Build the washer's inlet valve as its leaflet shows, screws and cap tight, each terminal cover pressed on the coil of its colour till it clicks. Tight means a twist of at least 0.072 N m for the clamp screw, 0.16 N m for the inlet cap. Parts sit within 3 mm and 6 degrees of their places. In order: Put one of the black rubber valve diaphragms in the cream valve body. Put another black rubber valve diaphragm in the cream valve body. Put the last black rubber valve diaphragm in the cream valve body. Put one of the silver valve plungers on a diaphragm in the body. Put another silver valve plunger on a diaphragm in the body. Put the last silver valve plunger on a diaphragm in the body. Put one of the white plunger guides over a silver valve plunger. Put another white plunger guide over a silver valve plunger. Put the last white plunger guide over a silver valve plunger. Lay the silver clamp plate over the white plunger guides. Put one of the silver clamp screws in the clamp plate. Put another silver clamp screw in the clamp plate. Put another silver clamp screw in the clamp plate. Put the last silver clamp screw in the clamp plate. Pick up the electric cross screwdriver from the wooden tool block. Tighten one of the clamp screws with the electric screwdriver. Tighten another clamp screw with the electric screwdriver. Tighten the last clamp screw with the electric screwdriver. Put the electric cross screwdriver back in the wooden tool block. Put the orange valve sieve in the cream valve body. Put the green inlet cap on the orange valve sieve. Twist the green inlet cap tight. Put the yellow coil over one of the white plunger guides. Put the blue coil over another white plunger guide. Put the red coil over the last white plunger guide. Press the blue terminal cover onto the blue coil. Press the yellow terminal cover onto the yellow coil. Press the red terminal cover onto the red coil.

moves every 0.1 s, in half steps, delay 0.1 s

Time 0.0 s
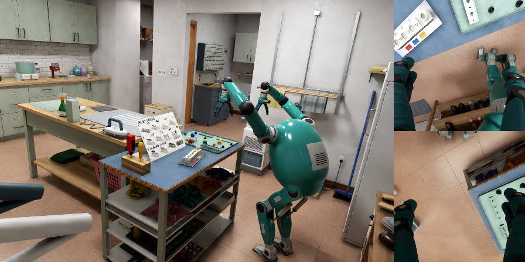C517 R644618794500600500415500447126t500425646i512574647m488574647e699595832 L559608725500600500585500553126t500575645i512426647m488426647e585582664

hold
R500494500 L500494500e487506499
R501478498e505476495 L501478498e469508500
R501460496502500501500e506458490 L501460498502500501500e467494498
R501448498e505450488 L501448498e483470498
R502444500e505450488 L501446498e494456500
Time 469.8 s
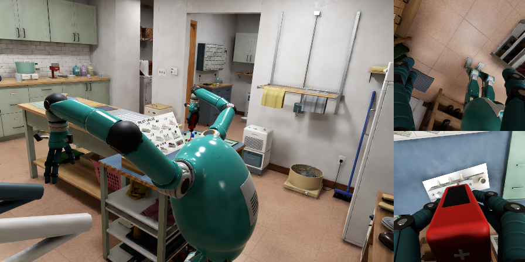C517 R498624707496600505557498582036t500472645i512524646m488527647e558587659 L391607467500600500503500600126t500575645i512426647m488426647e454561429

R385498431498504499500
R385498431498504499500
R385500431498504499500
R385500431500504500500
R385498433500504500500e404508509
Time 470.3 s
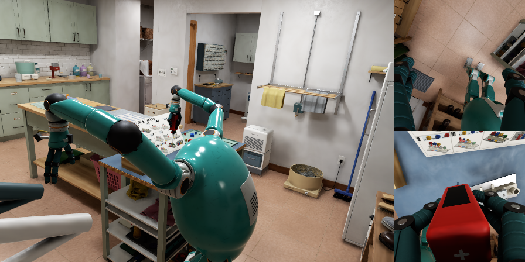C517 R467624688497600505559498580036t500472645i512524646m488527647e539590665 L390607467500600500503500600126t500575645i512426647m488426647e454561429

R385498433e399500501
R385498431500504500500
R385498431
R387498432500504500500
R387498432
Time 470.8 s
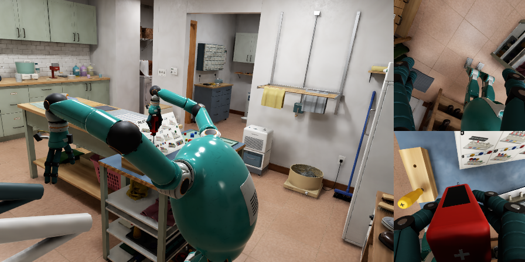C517 R436624670498600505562497578036t500472645i512524646m488527647e511592665 L390607467500600500503500600126t500575645i512426647m488426647e454561429

R394500436499502502500
R404500443499502502500
R422508452
R437518462500502500500
R459530477
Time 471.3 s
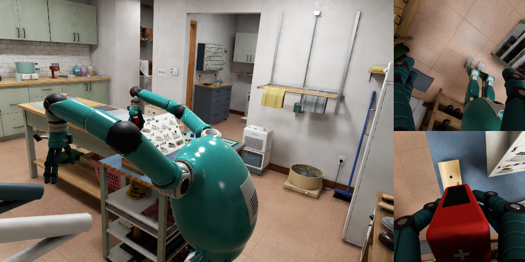C517 R411626654498600504564498577036t500472645i512524646m488527647e485593654 L390607467500600500503500600126t500575645i512426647m488426647e454561430

R480534490e489512496
R494524498e501506503
Re506500502
hold
hold
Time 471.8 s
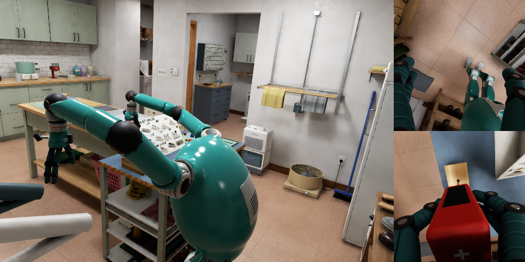C517 R407632652498600504564498577036t500472645i512524646m488527647e480595651 L390607467500600500503500600126t500575645i512426647m488426647e454561429

hold
hold
hold
R501496498
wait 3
R501506503
R500514504
